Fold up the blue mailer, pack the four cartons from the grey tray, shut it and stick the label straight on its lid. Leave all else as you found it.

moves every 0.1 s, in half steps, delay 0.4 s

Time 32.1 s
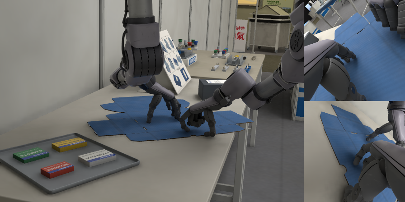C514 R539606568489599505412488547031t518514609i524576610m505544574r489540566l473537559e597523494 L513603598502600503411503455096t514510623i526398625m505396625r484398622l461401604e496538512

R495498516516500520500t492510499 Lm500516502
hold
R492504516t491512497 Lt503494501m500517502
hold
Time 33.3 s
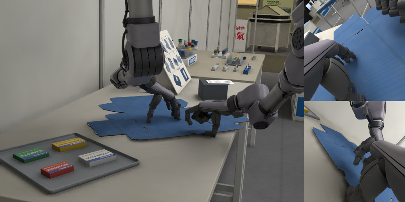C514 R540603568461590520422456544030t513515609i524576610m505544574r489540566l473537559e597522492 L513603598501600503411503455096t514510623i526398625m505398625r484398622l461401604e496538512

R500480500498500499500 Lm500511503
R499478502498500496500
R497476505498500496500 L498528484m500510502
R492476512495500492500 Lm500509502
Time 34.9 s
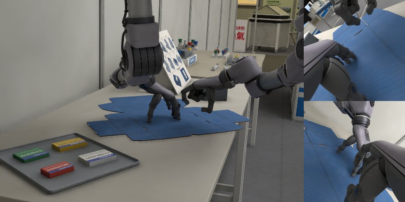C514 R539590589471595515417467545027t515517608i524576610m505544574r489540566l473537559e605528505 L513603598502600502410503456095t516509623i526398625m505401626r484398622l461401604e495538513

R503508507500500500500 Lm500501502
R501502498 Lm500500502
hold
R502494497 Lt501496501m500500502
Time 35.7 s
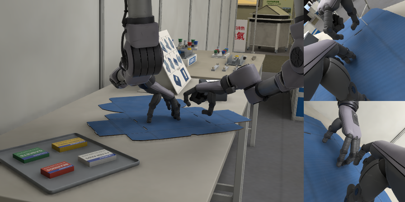C514 R541596604467593517418462543027t515517608i524576610m505544574r489540566l473537559e606534519 L513603598502600502410503456095t516508623i526398625m505400625r484398622l461401604e495538513

R541504408496498495500 Lm500498501
R541510408496496495500 Lt500499500
R543510406496496495500 Lm500498500
R539510415498498496500 Lm500497500
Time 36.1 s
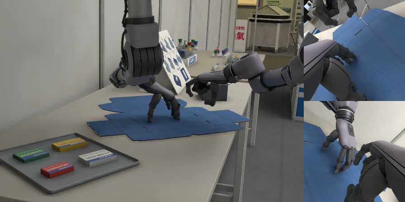C514 R544586599468593517417463543027t515517608i524576610m505544574r489540566l473537559e612531513 L513603598502600502410502456092t516506624i526398625m505400626r484398622l461401604e495538513

R524506449
R508504484 Lt500499500m500497500
Lt500499500m500497500
R501502498 Lm500496500
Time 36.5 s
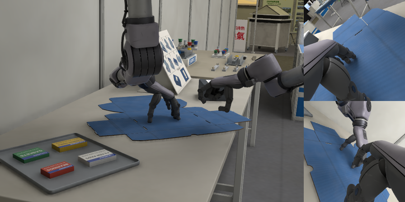C514 R553587578471595514415468542027t515517608i524576610m505544574r489540566l473537559e619520497 L513603598502600502410502456092t516505624i526398625m505399626r484398622l461401604e495538513

R501500498 Lt499499500 B499499501
B497492509
B492478524
B487463540
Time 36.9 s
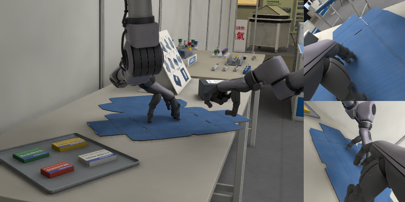C514 R556588572472595514415468542027t515517608i524576610m505544574r489540566l473537559e621516493 L512603598501600501410502456092t516505624i526398625m505399625r484398622l461401604e495538513

Lt500501500 B484453551
Lt501500501 B483451554
B484455550
Lm500499501 B488464540
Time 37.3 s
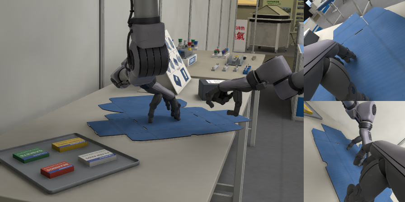C514 R559588572471595513413468538027t515517608i524576610m505544574r489540566l473537559e626516495 L514603597501600501413501451092t515504624i526398625m505397625r484398622l461401604e500538512

Lt503498500m500500501 B492477526
Lm500501501
Lm500501501
Lm500502501
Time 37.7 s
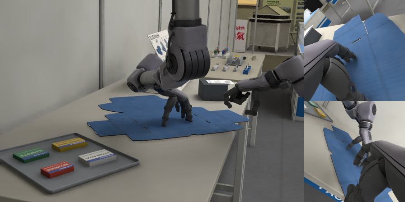C514 R572588574470595508408469525027t515517608i524576610m505544574r489540566l473537559e650516508 L524603592501600502421502439095t514507624i526398625m505396625r484398622l461401604e523538505

Lm500504501
Lm500506501
Lm500506501
Lm500507501
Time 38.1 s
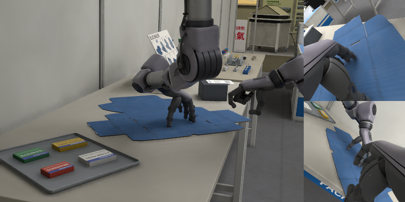C514 R575588574469595507407468521027t515517608i524576610m505544574r489540566l473537559e657516512 L527603590501600501423501436094t516504624i526398625m505393625r484398622l461401604e531538504

Lm500508501
Lm500508501
Lm500509501
L493490500500500500500m500510501
L478462505501500498500t500499500
L452444514502498497500t499502501m500501500
L423460523503496495500t499503501m500496500
L402486529504496493500t499503500m500495500
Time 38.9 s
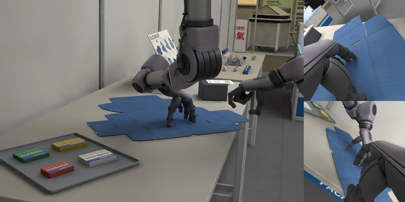C514 R576588575469595507407469521027t515517608i524576610m505544574r489540566l473537559e657516512 L527603590501600501423501436094t516505624i526398625m505394625r484398622l461401604e530538504

L397496530504496493500
L395496532506496494500
L397496533506496494500
L395496532506496494500
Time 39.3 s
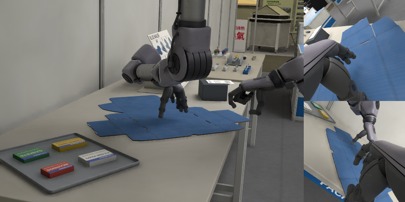C514 R576588574469595507407469521027t515517608i524576610m505544574r489540566l473537559e657516512 L518594593503600503424504435093t516507625i526398625m505401626r484398622l461401604e522538505

L397496530506496494500
L402504529505496496500
L423528523504496498500
L446544517504498498500
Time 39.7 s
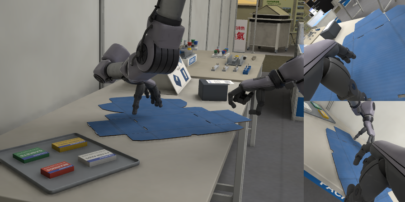C514 R576588574469595507407469521027t515517608i524576610m505544574r489540566l473537559e657516512 L495593600508599507426511433095t515508624i526398625m505398626r484398622l461401604e502535513

L474540507
L492524502
L501516498
L504510498
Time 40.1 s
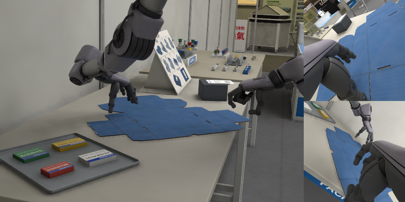C514 R575588574469595507407469521027t515517608i524576610m505544574r489540566l473537559e657516512 L474595606512599511429517432095t515508624i526398625m505398626r484398622l461401604e487527524

L510506499
L517506497
L518504495
L516504494499498497500
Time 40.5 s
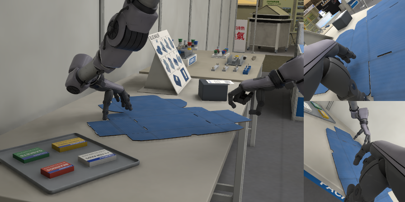C514 R576588574469595507407469521027t515517608i524576610m505544574r489540566l473537559e657516512 L471601607513598512429518432095t515508624i526398625m505398626r484398622l461401604e484523530

L516504487499496497500
L517504478501494498500t502497501
L518504473501492498500t503497501
L518504473499490497500
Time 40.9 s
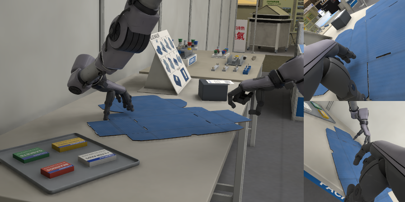C514 R575588574469595507407469521027t515517608i524576610m505544574r489540566l473537559e657516512 L473602607512599512429517432096t514510623i526398625m505398626r484398622l461401604e486525528

L519504474499492497500
L519504474501492498500t503498501
L519504474501492498500t503499501
L519506474501492498500t503499500
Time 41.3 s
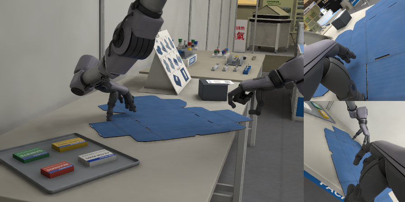C514 R575588574469595507407469521027t515517608i524576610m505544574r489540566l473537559e657516512 L475601604511599512432517429096t513509624i526398625m505398626r484398622l461401604e489529522

L519504474499492497500
L519506474498492499500t504500500
L521506475501490498500t503500500
L521504475501490498500
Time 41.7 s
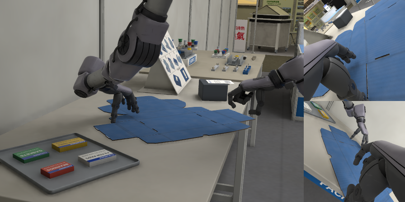C514 R575588574469595507407469521027t515517608i524576610m505544574r489540566l473537559e657516512 L478601600511599513435517426095t514508624i526398625m505398626r484398622l461401604e493532514

L521506475499492497500
L523504477501492498500
L523504477501492498500
L520504480501494498500t502498500
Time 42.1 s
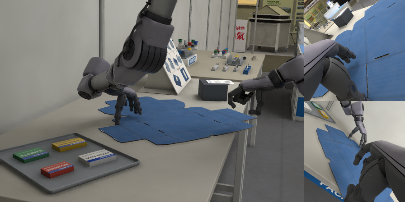C514 R575588574469595507407469521027t515517608i524576610m505544574r489540566l473537559e657516512 L482601595510599514441517421095t515508624i526398625m505398626r484398622l461401604e497534506

L513504487501496498500t502496500
hold
hold
hold
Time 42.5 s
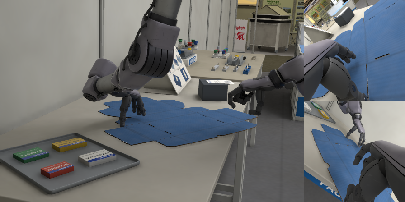C514 R575588574469595507407469521027t515517608i524576610m505544574r489540566l473537559e657516512 L485601591509599514445517418095t516508624i526398625m505398626r484398622l461401604e501536499

R501534506502496511500 L497496501499496497500
R501566513505494522500 L493486500499494497500
R498570513504496519500 L511460502500498500500t500500501
R497558508503498509500 L539444502498506503500t498503501
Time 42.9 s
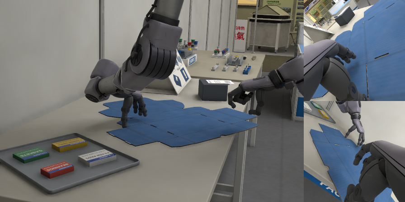C514 R575588574469595507407469521027t515517608i524576610m505544574r489540566l473537559e657516512 L487601589508599514447517417093t516506624i526398625m505398626r484398622l461401604e502536497

R499552504502500504500 L576464504494514506500t498504500
R498548503 L598494507491518506500
R493528510 L609506509488520507500
R486510517 L613508507488520507500
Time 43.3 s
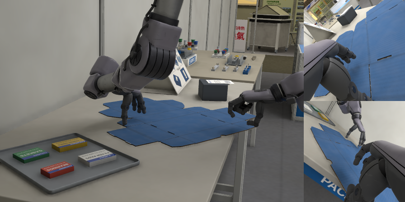C514 R575597576459591507411459518027t515517608i524576610m505544574r489540566l473537559e651522516 L486599589509599514449516416091t517504624i526398625m505398626r484398622l461401604e502536496

R485502523 L605514507490520508500
R484500521 L597524506491518506500
R490500512 L562540504493512503500
L521552501
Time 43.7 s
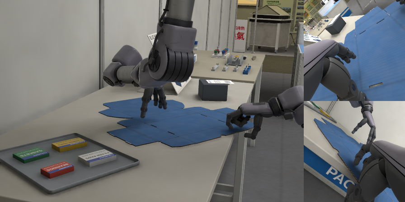C514 R574608577456589508412455517027t515517608i524576610m505544574r489540566l473537559e645526520 L507593590504600507438508422095t516508624i526398625m505398626r484398622l461401604e515538498

L498546499
R500498500 L498534499
R502490501 L498530496m500500501
R502480501 Lt499498501
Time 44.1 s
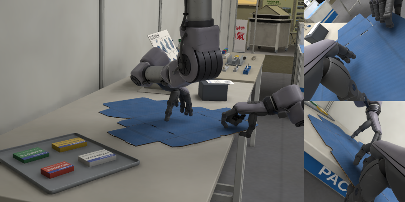C514 R571608582457590508412456517027t515517608i524576610m505544574r489540566l473537559e644528522 L526599592500600500428500430095t516508624i526398625m505398626r484398622l461401604e531538503

R500474500 L495530492m500497502
R498470503 Lt499497501m500497502
R495464508 Lt499496501m500496503
R491460513
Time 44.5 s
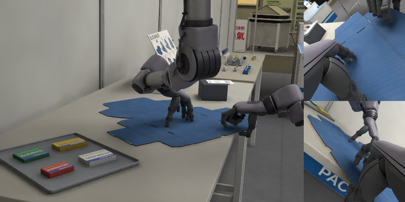C514 R571607582457590509412456517028t515517608i524576610m505544574r489540566l473537559e644527522 L526603592502600502428502431096t516511623i526398626m505400624r484398622l461401604e530538504

R484460521499500494500t500501499 Lt498495501m500495503
R480462527497500486500
R471468536497500483500t499502499
R463472545496500481500 L497530493t498495501m500495502
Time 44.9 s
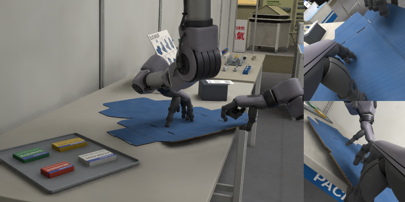C514 R570602582457590508412456517029t515516609i524576610m505544574r489540566l473537559e646526521 L526603592502600502428502431096t516511623i526398626m505400624r484398622l461401604e530538504

R462476551498500489500t498503499 Lt498494502
R463486552502500501500t498503499 Lm500494502
R463498552501498506500
R464510551500498507500t497504499 Lt498494501m500495502
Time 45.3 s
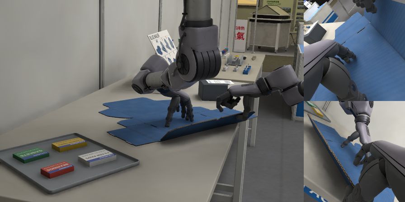C514 R567595586463592507409462518030t517515609i524576610m505544574r489540566l473537559e648527524 L526603592502600502428503431096t516510624i526398625m505399625r484398622l461401604e530538504

R467522547503500507500
R472530539502500504500 Lt497495501
R482520524501500503500 Lm500496502
hold
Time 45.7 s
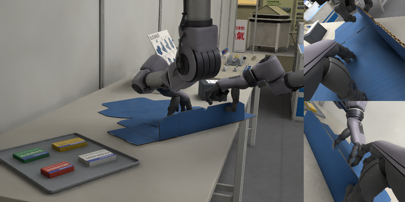C514 R559591597467594506408466518029t517516608i524576610m505544574r489540566l473537559e643532533 L526603592501600502429503430096t516509624i526398625m505397625r484398622l461401604e530538504

R494508506t497503500 Lt497494501
hold
R493508507t496502501
R492506512502496501500 Lt497494500m500496501
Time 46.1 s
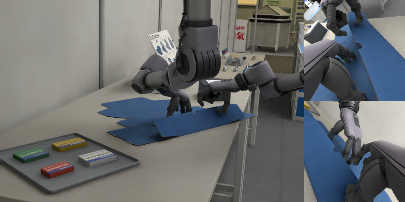C514 R553595605464593506409463518028t517517608i524576610m505544574r489540566l473537559e637535539 L526603593501600503429503430096t516509624i526398625m505397626r484398622l461401604e530538504

R489506517502494501500t495502501 Lt497495500
hold
R493506510
R495508504501498503500t495503501 Lm500499501
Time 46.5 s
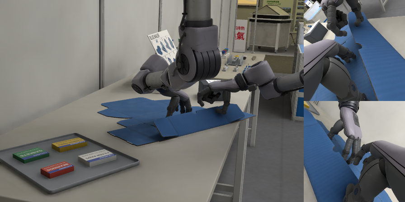C514 R553595605464593507409463518028t517517607i524576610m505544574r489540566l473537559e636535539 L526603593501600503429503429096t515509624i526398625m505397626r484398622l461401604e530538504

Rt495503501 Lm500500501
Lm500501501
Rt495503501
Lm500502501
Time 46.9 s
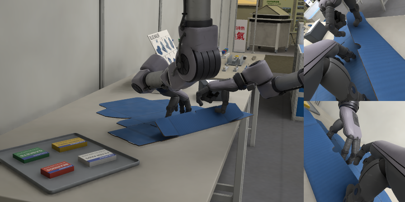C514 R552595606464593506408464516028t516517608i524576610m505544574r489540566l473537559e636535542 L525603593501600503430502429096t515508623i526398625m505395625r484398622l461401604e530538504

hold
Lm500503502
Rt495503502 Lm500504502
Rt495504502
Lm500505503
hold
Lm500506503
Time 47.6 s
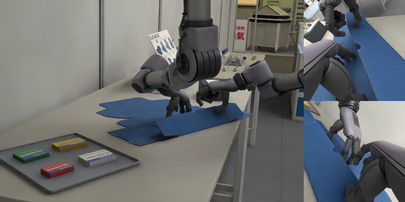C514 R552595606464593506408463516028t516517608i524576610m505544574r489540566l473537559e636535542 L525603593500600502430502429096t515508624i526398625m505394624r484398622l461401604e530538504

hold
Rt495505502 Lm500507502
hold
Lm500508502
Rt495505501
Lm500509502
hold
Lm500509502
Lm500510502
hold
hold
R494506506 Lm500511503
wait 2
Lm500512503
Lm500512502
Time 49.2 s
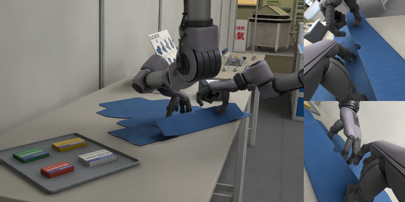C514 R553595606464593506408463516027t516518608i524576610m505544574r489540566l473537559e636535541 L526603593501600503430502429096t515509623i526398625m505396625r484398622l461401604e530538504

hold
Lm500513502
Rt495504502
hold
hold
Lm500513502
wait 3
Lm500513503
hold
hold
Lt498495501
Rt495504501
hold
hold
Lt499494501
Rt495503501
Lm500512502
hold
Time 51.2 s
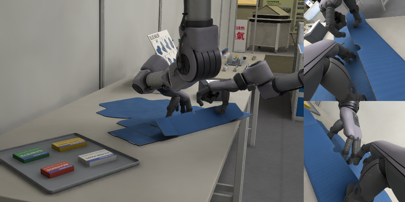C514 R553595606464593506408463516027t516518608i524576610m505544574r489540566l473537559e636535542 L526603593501600503429503429096t515510623i526398625m505398625r484398622l461401604e530538504

hold
hold
hold
hold
hold
Lm500512502
hold
hold
hold
hold
Lt499494501
hold
hold
hold
Rt496504501
hold
hold
Lm500511502
hold
hold
hold
hold
Lt500494501
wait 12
Lm500512502
hold
hold
Rt496505502
Lt499495501
hold
R494506506
Rt496504501 Lt499494501
hold
Lm500511503
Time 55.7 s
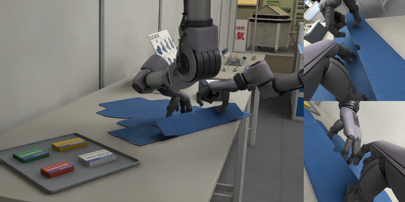C514 R553595606464593506408463516027t516518608i524576610m505544574r489540566l473537559e636535542 L526603593501600503429503430096t515510623i526398625m505398625r484398622l461401604e530538504

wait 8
Rt496503501
hold
Lm500511502
hold
hold
Rt496504501
hold
hold
hold
hold
hold
hold
R497460505
R503420507501502498500
R530430505495508490500t498502500 Lm500512502
R558460502492516480500t501499500
R573482502492522476500t503496500
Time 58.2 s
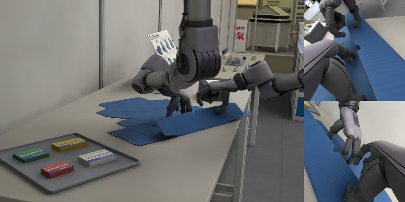C514 R553595606464593506408463516027t516518608i524576610m505544574r489540566l473537559e636535542 L526603593501600503429503429096t515510623i526398625m505398625r484398622l461401604e530538504

R574498503490524475500
R574506503489524473500
R570508506490522475500
R563526503493518478500
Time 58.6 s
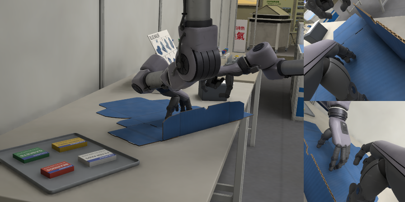C514 R559582608472596506407471523023t512521609i524576610m505544574r489540566l473537559e647533543 L526603593501600503429503430096t515510623i526398625m505398625r484398622l461401604e530538504

R547542502494514484500
R527534499495508490500 Lt498494501
hold
R502502497501500498500 Lm500511502
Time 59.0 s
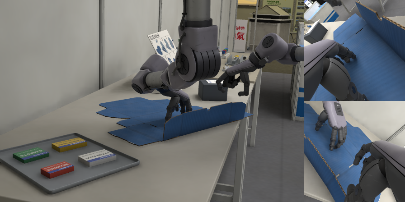C514 R576582610492600503409491541027t515518609i524576610m505544574r489540566l473537559e662527548 L526603593501600503429503430096t515510623i526398625m505398625r484398622l461401604e530538504

hold
hold
hold
hold
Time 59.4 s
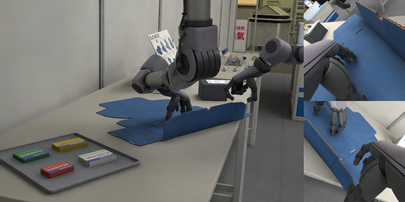C514 R582588610500600500412500547027t515518609i524576610m505544574r489540566l473537559e664525549 L526603593501600503429503430096t515510623i526398625m505398625r484398622l461401604e530538504

R502502494
hold
Lt497494501
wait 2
R502502494 L500530481
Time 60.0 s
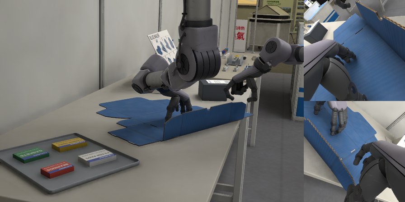C514 R582588610500600500412500547027t515518609i524576610m505544574r489540566l473537559e664525548 L526603593501600503429503430096t515510623i526398625m505398625r484398622l461401604e530538504

R502502489 L501530477m500511503 B503499500
R503502481 L501530469 B506497501
R503500478 L501530465 B509495501
R503500473 L502532461 B511494501
R504500472500502500500 L503532459493504503500 B512494501
R503500473 L502532461 B511494501
R503502473 L502532463 B510494501
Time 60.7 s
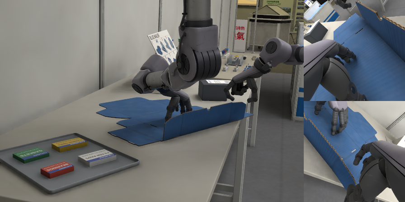C514 R582588610500600500412500547027t515518609i524576610m505544574r489540566l473537559e664525548 L526603593501600503429503429096t515509623i526398625m505397625r484398622l461401604e530538504

R503502478 L502532468 B508495501
R504502483 L501530472m500511502 B506496501
R503500492 L500530478
L501530484
